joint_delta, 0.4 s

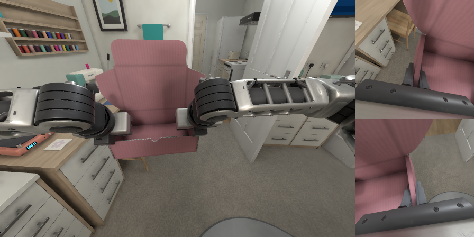R joints 101 38 -87 129 60 -92 90, 445 -100 224, 67 0 -74, -1 -100 0, 9. L joints 101 43 -88 131 61 -90 87, 444 125 224, 67 0 -75, 0 -100 0, 9. Torso joints 365. Base. Head -8 32. Camera 127 -12 460, 84 -12 -53, -14 -99 0

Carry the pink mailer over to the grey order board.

R500501500497505502493491 L499499500500494499508491 B536498453
